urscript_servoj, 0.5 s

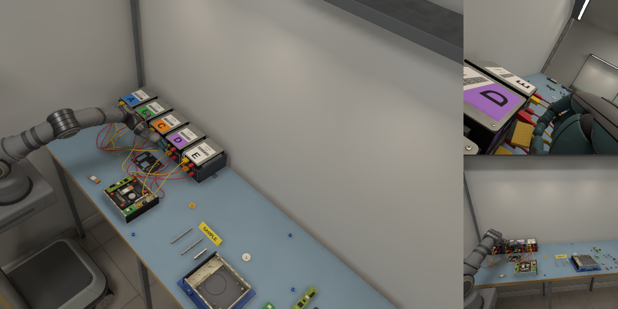R joints 31 60 41 78 74 -80 -37, 610 -206 83, 32 -39 -86, -8 -92 39, 0, tips 13 31 90, 17 41 92, 5 37 55. Torso joints 564. Base. Camera -65 -1083 1203, 55 43 -72, 68 -72 10
servoj([0.5347, 1.0474, 0.7141, 1.3554, 1.2837, -1.3923, -0.6527])
rq_move(255)
set_thumb([0.013, 0.031, 0.090])
set_index([0.017, 0.041, 0.092])
set_middle([0.005, 0.037, 0.055])
set_torso([0.564])
set_base([0.000, 0.000, 0.0000])

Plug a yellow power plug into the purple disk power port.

servoj([0.5250, 1.0609, 0.7111, 1.3274, 1.2831, -1.3898, -0.6656])
set_thumb([0.015, 0.034, 0.089])
set_index([0.017, 0.038, 0.090])
set_middle([0.005, 0.037, 0.056])
set_base([0.000, 0.000, -0.0001])
